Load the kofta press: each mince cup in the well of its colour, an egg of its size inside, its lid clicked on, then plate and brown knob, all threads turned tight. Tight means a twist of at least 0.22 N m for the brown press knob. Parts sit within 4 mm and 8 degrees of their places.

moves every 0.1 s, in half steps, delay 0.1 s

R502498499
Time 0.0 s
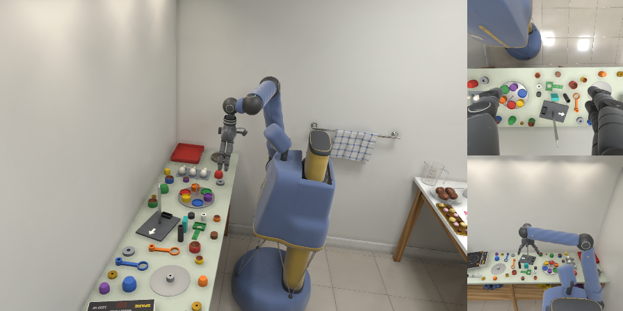C527 R506700621500600501483501402152t500408677i515590678m485590678e560635718

R502496501
R502488501e498490501
R502476499e496476501
R502466499e496466501
R502458499e502462499
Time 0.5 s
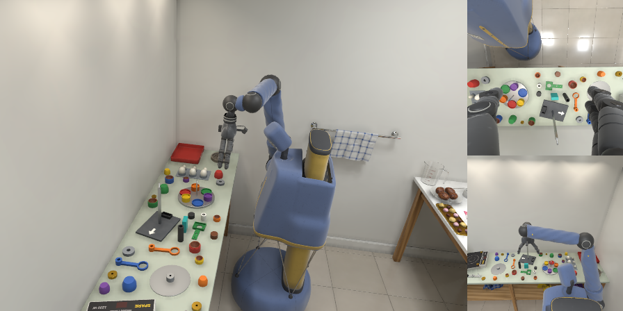C527 R506696620500600501483501402152t500408677i515590678m485590678e561633718

R502450501e515458490
R502446501e518458489
R504452499e506458495
R502460501e496460501
R500460500e498460499
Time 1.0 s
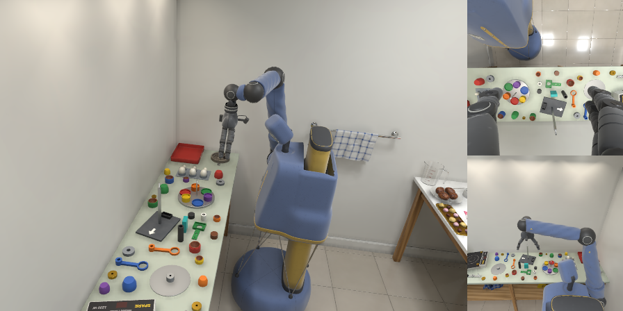C527 R506683620500600501483501402152t500408677i515590678m485590678e564621716

R502458499e502460499
R504458499e498460501
R504458501e496460501
R502460501e493460502
R502460499e496460501
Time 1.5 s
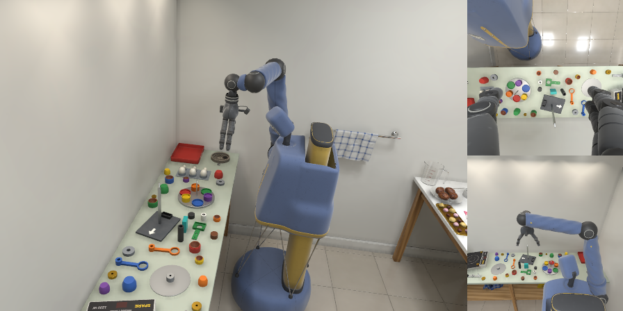C527 R506672621500600501483501402152t500408677i515590678m485590678e563610716

R502458499e500460500
R502458499e499460502
R502458501e500460500
R502460501e496462501
R502460499e493462502
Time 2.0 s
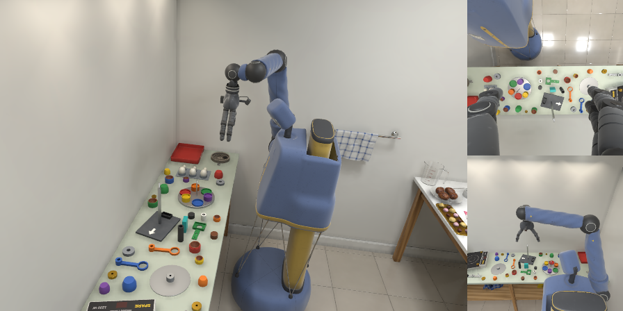C527 R506661621500600501483501402152t500408677i515590678m485590678e563599716

R502458499e498460499
R504458501e498460501
R504464501e489462507
R502472501e475464513
R502484499e481478509
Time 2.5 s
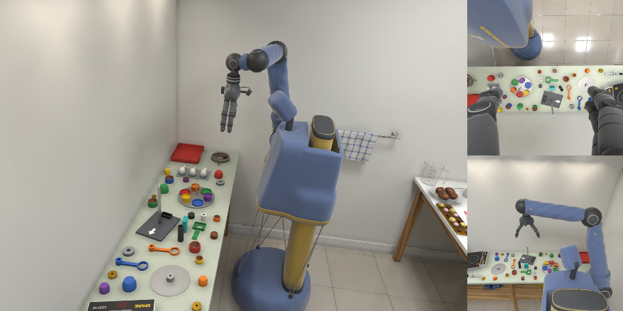C527 R506651621500600501483501402152t500408677i515590678m485590678e562588717

hold
hold
hold
hold
hold
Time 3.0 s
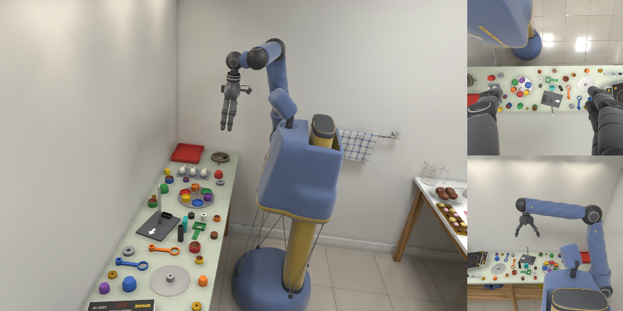C527 R506650620500600501483501402152t500408677i515590678m485590678e560585718

hold
R502494501e501496498
R502486501e501488498
R502480499e500482500
R502474499e498476501
R504468501e498470501
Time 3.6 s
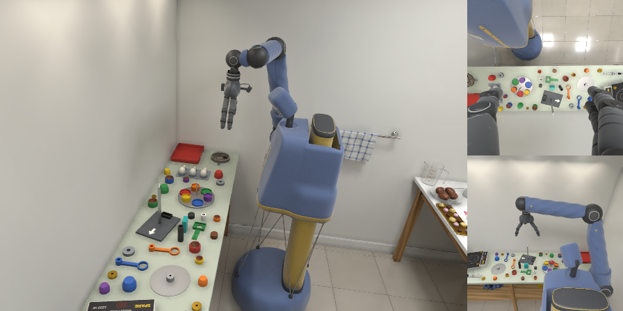C527 R506647620500600501483501402152t500408677i515590678m485590678e560583718

R504462499e500464500
R502456499e506460495
R502450499e511458491
R502448499e515458490
R502452499e510458495
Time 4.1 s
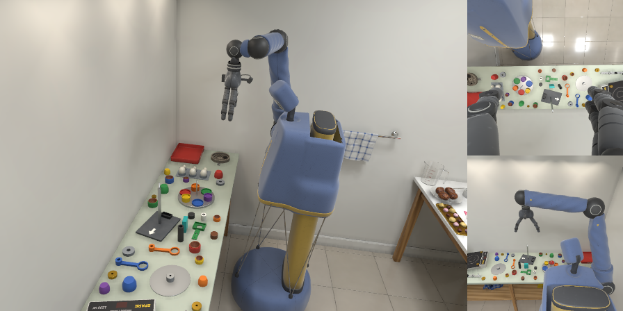C527 R506636621500600501483501402152t500408677i515590678m485590678e562573717

R504456501e502458499
R502458501e498460499
R502458501e498460499
R502458501e498460499
R504460499e495460503
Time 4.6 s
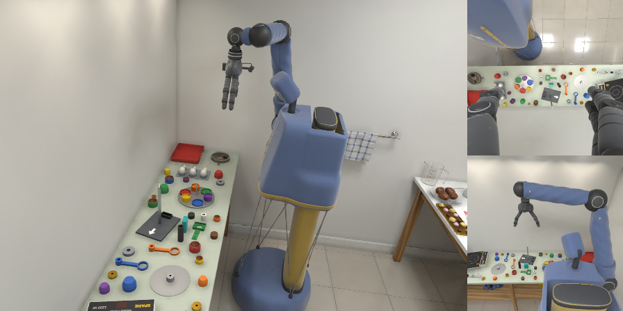C527 R506624621500600501483501402152t500408677i515590678m485590678e564561716

R504458499e498460501
R502458501e496460501
R502458499e498460499
R502458499e498460499
R504456499e502460499
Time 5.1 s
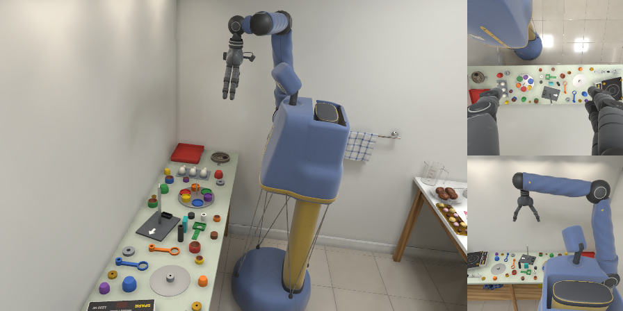C527 R506613621500600501483501402152t500408677i515590678m485590678e563550717

R504458501e500460500
R502460501e498460501
R502460499e496460501
R502456499e501460498
R502456499e500460500
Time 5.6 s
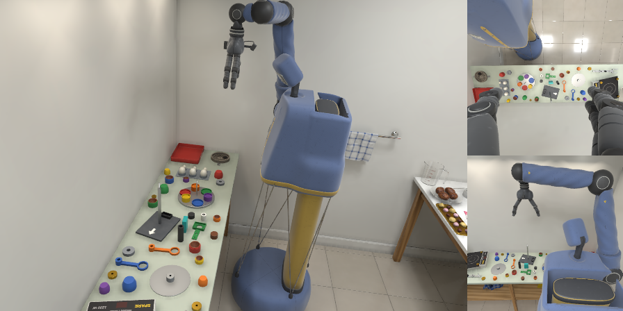C527 R506602621500600501483501402152t500408677i515590678m485590678e563539717

R504458499e498460501
R504460501e495460503
R502458501e501460498
R502456501e501460498
R504458499e496460501
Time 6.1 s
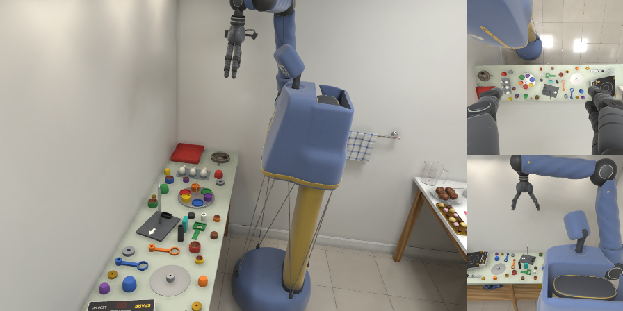C527 R506591621500600501483501402152t500408677i515590678m485590678e563527716

R504458499e498460499
R502460499e498460501
R504458499e500460500
R504460501e496462501
R502460499e498460501
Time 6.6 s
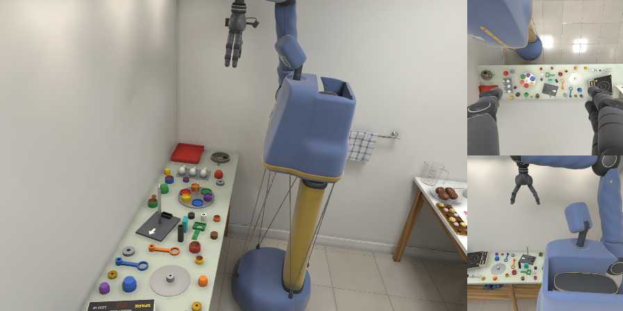C527 R506579621500600501483501402152t500408677i515590678m485590678e563516716

R502460499e498460499
R504454499e503460497
R504458499e498460499
R504460501e498460501
R502458501e498460501
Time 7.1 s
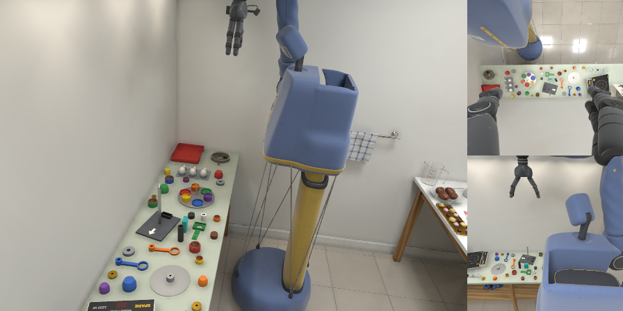C527 R506568620500600501483501402152t500408677i515590678m485590678e563505716

R502458499e498460499
R504458499e501460498
R504458499e500460500
R504460499e493460502
R504464501e485460508
